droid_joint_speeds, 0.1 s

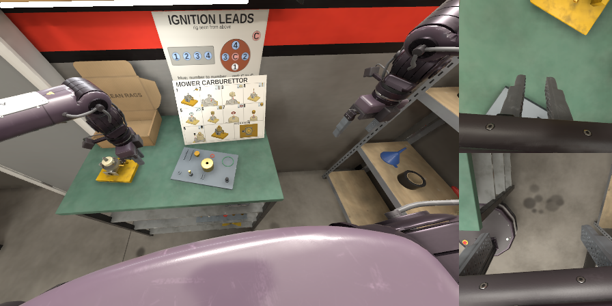R joints -2 127 -6 106 -70 33 111, 390 -474 267, 0 0 -100, 0 -100 0, 110. L joints 106 47 -118 94 -74 9 55, 510 270 124, 0 0 -100, 99 17 0, 24. Torso joints 791. Base. Camera 127 -14 631, 56 -10 -82, -18 -98 0

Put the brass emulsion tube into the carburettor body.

[-0.01, -0.01, -0.01, 0.00, 0.01, -0.02, 0.00, 0.00, -0.17, -0.43, 0.05, 0.25, 0.13, -0.18, 0.80, 0.78, 0.008, 0.000, 0.000, 0.00]
